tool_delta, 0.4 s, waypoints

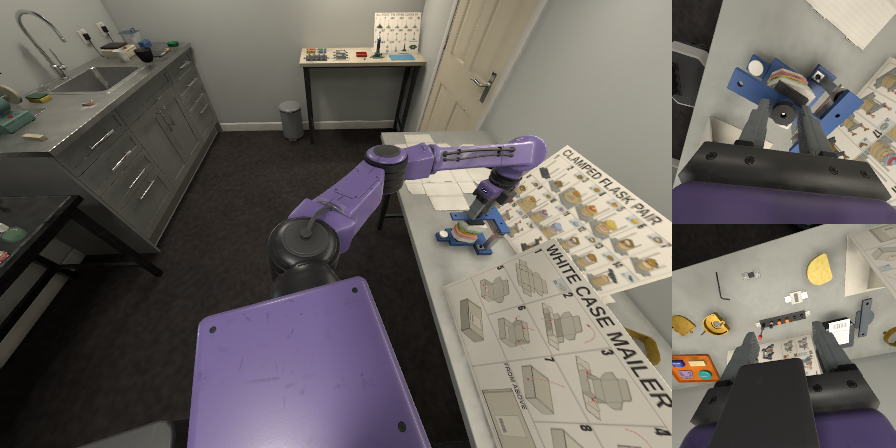R 445 319 -365, 0 100 0, 2 0 100, 73. L 442 523 460, 0 100 0, 92 0 39, 39. Base. Head 74 52. Camera 672, 0 79 62, 100 0 0

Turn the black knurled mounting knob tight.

R500500500 L500500500500500381500 B500500500
